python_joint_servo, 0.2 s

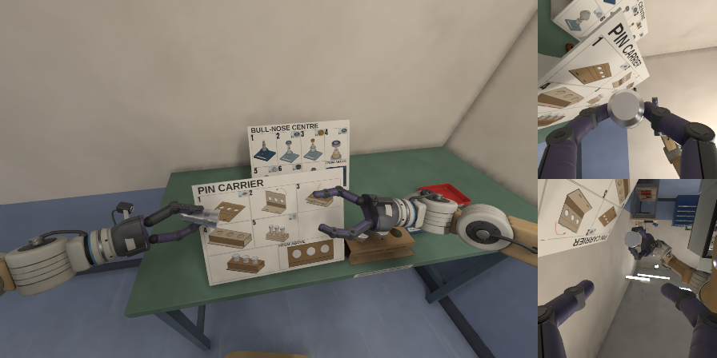R joints 60 56 -81 103 -7 44 -28, 378 -98 281, 0 100 0, -100 0 0, 74, tips 0 -45 146, 0 46 146. L joints 81 81 -122 138 17 -2 -127, 362 179 259, 59 -78 -21, 3 -23 97, 28, tips 0 22 145, 0 -22 146. Torso joints 583. Base. Head 3 41. Camera 100 5 610, 75 4 -66, 5 -100 0
right.servo_j([1.046, 0.984, -1.413, 1.795, -0.120, 0.763, -0.489])
right.gripper.move(0.074)
right.move_thumb(0.000, -0.045, 0.146)
right.move_index(0.000, 0.046, 0.146)
left.servo_j([1.413, 1.422, -2.125, 2.404, 0.295, -0.036, -2.219])
left.gripper.move(0.028)
left.move_thumb(0.000, 0.022, 0.145)
left.move_index(0.000, -0.022, 0.146)
torso.move(0.583)
base.move(0.000, 0.000, 0.000)
head.move(0.049, 0.719)

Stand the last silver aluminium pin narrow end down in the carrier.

right.servo_j([1.045, 0.985, -1.413, 1.797, -0.119, 0.764, -0.490])
right.gripper.move(0.075)
left.servo_j([1.290, 1.184, -2.101, 2.408, 0.498, -0.182, -2.278])
left.gripper.move(0.013)
left.move_thumb(0.000, -0.003, 0.133)
left.move_index(0.000, 0.015, 0.127)
